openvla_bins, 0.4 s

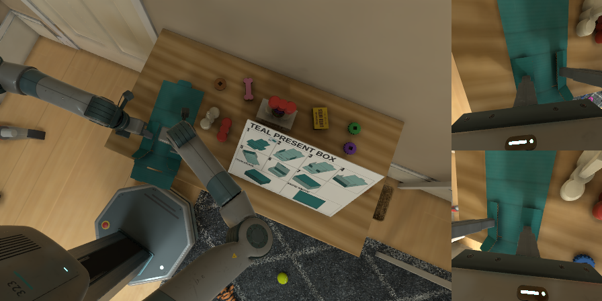R -186 -25 997, -23 7 97, 92 33 20, 0. L -296 -58 1005, 26 22 94, 92 25 -31, 0. Base. Camera 1009, -1 -15 -99

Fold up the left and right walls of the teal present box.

131 128 121 128 128 128 0 126 126 121 128 127 128 0 128 128 128
